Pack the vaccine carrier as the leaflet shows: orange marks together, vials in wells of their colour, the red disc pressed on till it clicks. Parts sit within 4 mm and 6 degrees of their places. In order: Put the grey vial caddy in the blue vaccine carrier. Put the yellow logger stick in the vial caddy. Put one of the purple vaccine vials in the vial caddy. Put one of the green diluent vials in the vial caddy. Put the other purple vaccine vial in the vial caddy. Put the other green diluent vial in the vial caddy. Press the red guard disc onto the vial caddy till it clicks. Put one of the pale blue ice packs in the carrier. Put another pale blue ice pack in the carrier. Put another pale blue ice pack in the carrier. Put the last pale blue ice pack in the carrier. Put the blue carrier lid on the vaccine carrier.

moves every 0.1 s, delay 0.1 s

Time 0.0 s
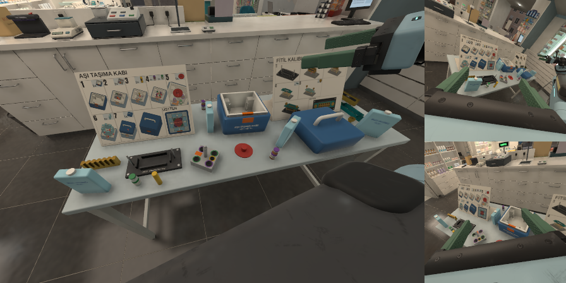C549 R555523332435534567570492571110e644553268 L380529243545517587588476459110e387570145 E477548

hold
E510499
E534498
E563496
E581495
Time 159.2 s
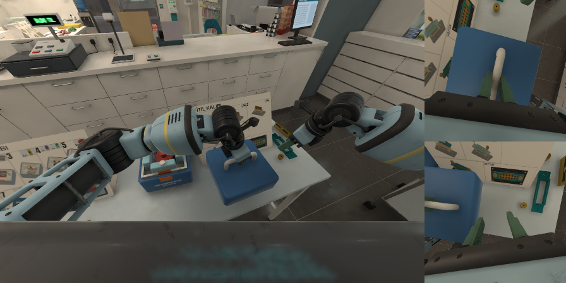C547 R571602341475593528575500566050e636563269 L524606326536592515537501407015e428570306 E500547

L452478485
L451478490499502500500
L450478497
L450478504500502500500
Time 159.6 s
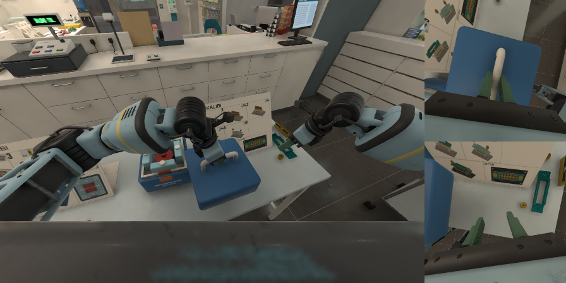C547 R571602341475593528575500566050e636563269 L504597320536592513534500406015e408566301 E500547

L451478510
L451478515501501500500
L453479521501502500500
L455481525
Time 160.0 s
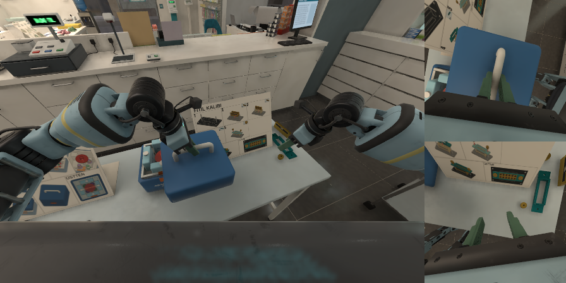C547 R571602341475593528575500566050e636563269 L482588324536592513532501405015e392561294 E500547

L456483528500501500500
L456485529500501500500
L456491530
L457500529501501500500
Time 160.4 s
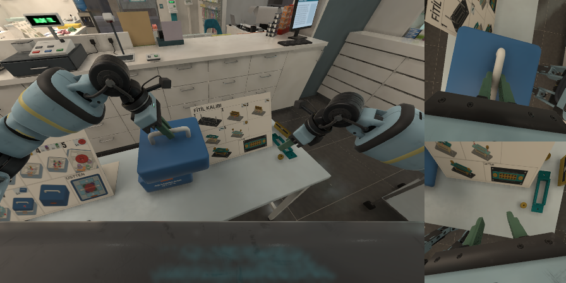C547 R571602341475593528575500566050e636563269 L462581336537592512529500404015e383558287 E500547

L464516525
L473528519
L485528510500500500500
L495520503
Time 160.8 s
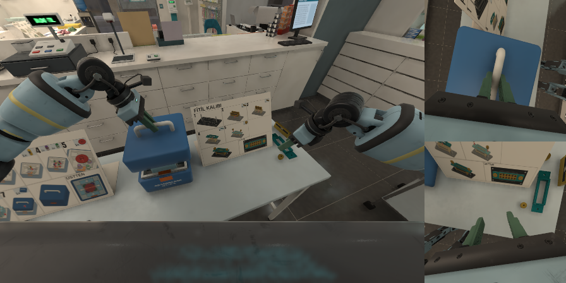C547 R571602341475593528575500566050e636563269 L448589346537592512528501404015e380561283 E500547

L500510500
hold
hold
hold
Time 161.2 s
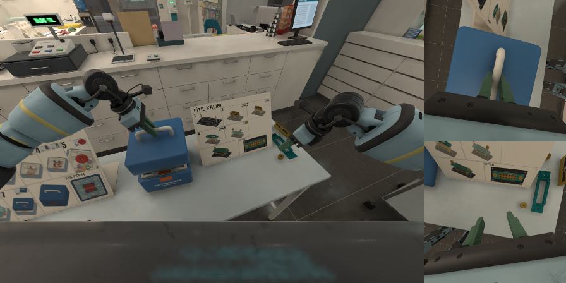C547 R571602341475593528575500566050e636563269 L448593346537592512528501404015e380562283 E500547

L499500501499500501500
L499503501499501501500
L499507501
L500511500
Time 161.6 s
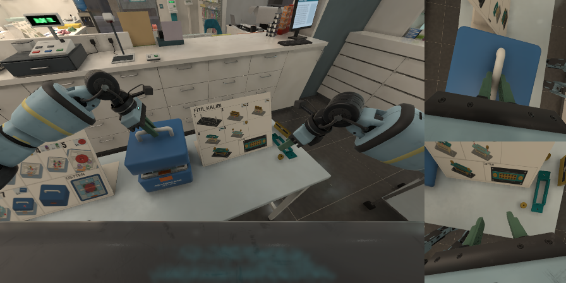C547 R571602341475593528575500566050e636563269 L447595347537592511527500404015e380563283 E500547

L500513500
L500513500
L500513500
L500513500
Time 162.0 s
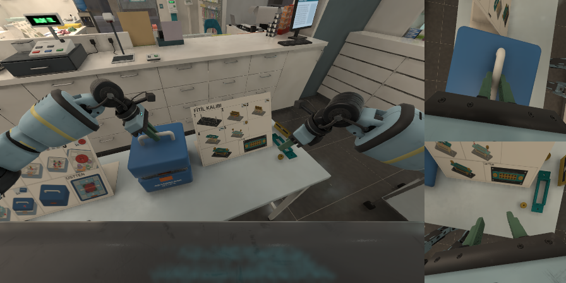C547 R571602341475593528575500566050e636563269 L447601347537592511527500404015e380566282 E500547

L499513499
L500512499
L500508500
L500505500
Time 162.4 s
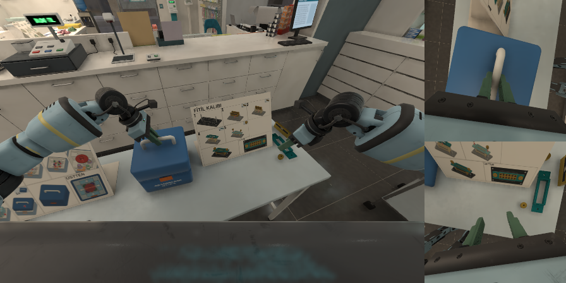C547 R571602341475593528575500566050e636563269 L447607347537592511527500404015e380568282 E500547

hold
hold
L500499500
hold
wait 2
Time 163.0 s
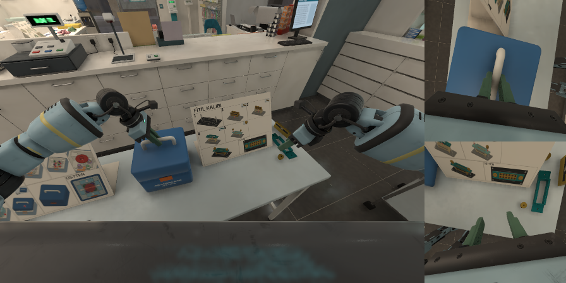C547 R571602341475593528575500566050e636563269 L447607347537592510527500404015e380568282 E500547

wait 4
L500499500500500500523
L500500500
hold
hold
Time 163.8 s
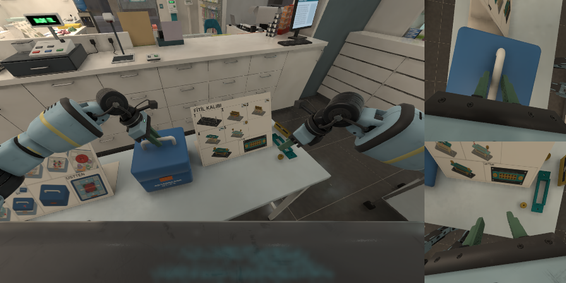C547 R571602341475593528575500566050e636563269 L447607347537592511527500404038e380568282 E500547

hold
L500497500
L500493499
L500484498
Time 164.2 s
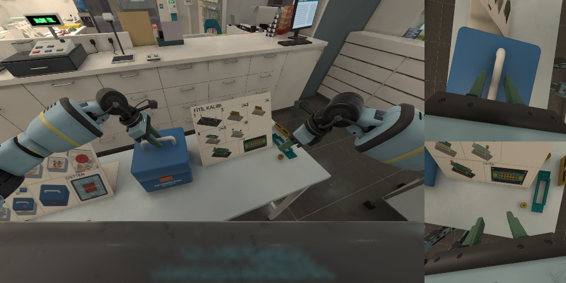C547 R571602341475593528575500566050e636563269 L447606347537592511527500404038e380567282 E500547

L499473497
L495467487500500501500
L490469471
L486474458499500501500
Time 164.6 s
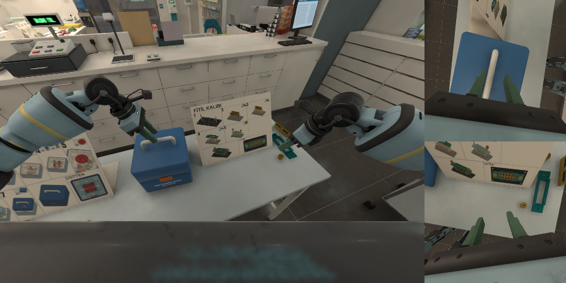C547 R571602341475593528575500566050e636563269 L445593340536593511527501404038e376562279 E500547

L483481451499500501500
L483487450499500502500
L484491451
L487494460
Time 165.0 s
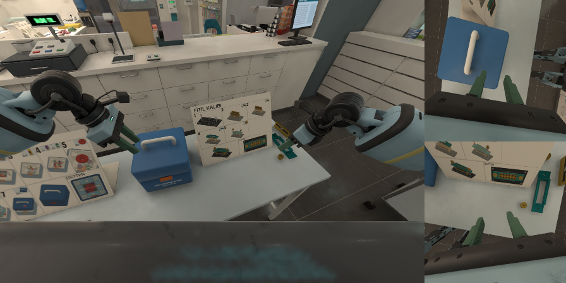C547 R571602341475593528575500566050e636563269 L438586319533594510528501404038e365557264 E500547

L491497472
L495499485498501501500
L498500495
hold
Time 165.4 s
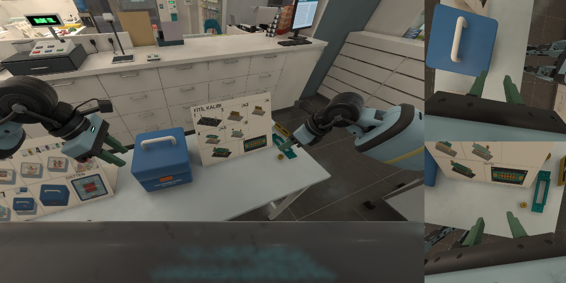C547 R571602341475593528575500566050e636563269 L436585311533594509527500404038e362554258 E500547

hold
hold
hold
hold
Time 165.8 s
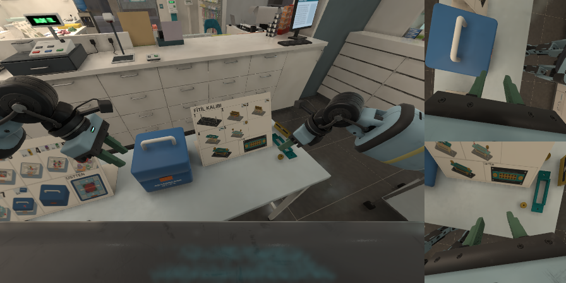C547 R571602341475593528575500566050e636563269 L435585311533594509527500404038e362555258 E500547

hold
hold
hold
hold
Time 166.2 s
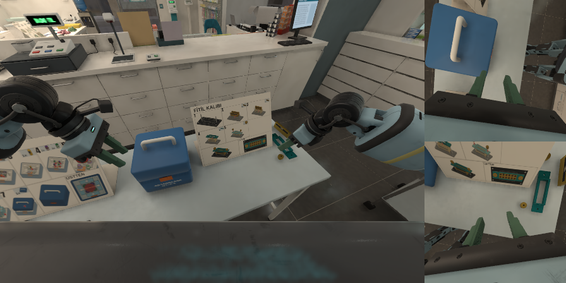C547 R571602341475593528575500566050e636563269 L435585311533594509527500404038e362555258 E500547

done
